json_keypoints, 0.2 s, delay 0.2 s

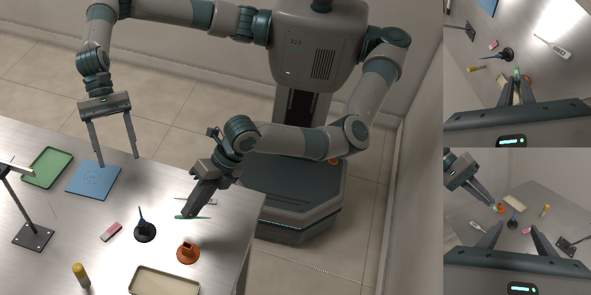R 716 -429 181, 66 46 -59, 57 -82 0, 77. L 776 -221 105, 40 -39 -83, -63 54 -56, 18. Camera 1351 -3 1081, -63 -15 -76, -25 97 1
{"right": {"points": [636.2, -483.9, 251.8, 687.8, -388.9, 180.4, 743.4, -468.6, 180.7]}, "left": {"points": [728.4, -174.4, 204.9, 764.4, -211.0, 94.8, 788.3, -231.3, 115.9]}}

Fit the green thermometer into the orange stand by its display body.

{"right": {"points": [636.3, -483.7, 251.8, 687.8, -388.8, 180.5, 743.4, -468.5, 180.7]}, "left": {"points": [726.1, -185.2, 212.4, 787.0, -209.1, 111.3, 795.1, -224.3, 121.7]}}
